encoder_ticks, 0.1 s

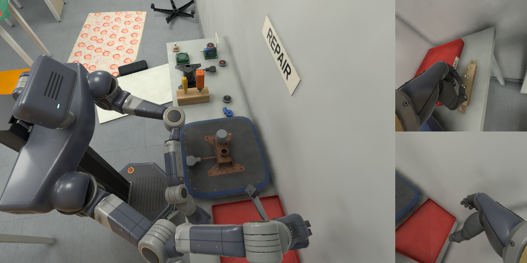R joints 26 102 -32 32 51 -92 -14, 682 -325 375, 0 0 -100, 98 21 0, 88, tips 15 -4 124, 21 99 126, 4 99 125, -12 99 122, -28 99 105. L joints -24 80 -99 59 53 -51 55, 447 -282 27, 3 -2 -100, -72 69 -4, 1, tips 17 -33 106, 19 -55 108, 7 -44 70, -10 -41 62, -21 -39 56. Torso joints 503. Base. Camera 460 -374 1039, 0 49 -87, 100 -3 -2
2347,3209,1685,2406,2633,1003,1886,88,15,-4,124,21,99,126,4,99,125,-12,99,122,-28,99,105,1776,2959,927,2723,2656,1471,2675,1,17,-33,106,19,-55,108,7,-44,70,-10,-41,62,-21,-39,56,503,0,0,2048

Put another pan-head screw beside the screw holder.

2347,3209,1685,2406,2633,1003,1886,88,15,-4,124,21,99,126,4,99,125,-12,99,122,-28,99,105,1774,2953,926,2718,2652,1476,2674,0,17,-34,106,19,-54,107,7,-44,70,-10,-41,62,-21,-39,56,503,0,0,2048
